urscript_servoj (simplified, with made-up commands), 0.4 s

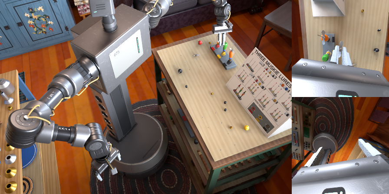R joints -41 123 21 131 -56 3 149, 365 -430 241, 0 0 -100, 0 -100 0, 110. L joints 68 101 -84 102 -57 15 -130, 337 606 197, 27 -27 -92, -70 -72 0, 11. Torso joints 806. Base. Camera 857 -604 1355, -44 41 -80, 76 64 -9
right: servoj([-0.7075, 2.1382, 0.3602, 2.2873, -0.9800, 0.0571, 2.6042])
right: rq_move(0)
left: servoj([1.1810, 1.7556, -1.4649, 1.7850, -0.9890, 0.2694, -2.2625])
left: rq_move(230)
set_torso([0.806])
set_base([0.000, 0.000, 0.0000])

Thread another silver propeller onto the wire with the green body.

right: servoj([-0.7070, 2.1392, 0.3607, 2.2874, -0.9803, 0.0582, 2.6051])
left: servoj([1.1841, 1.7914, -1.3331, 1.6079, -1.1301, 0.3339, -2.2550])
left: rq_move(255)
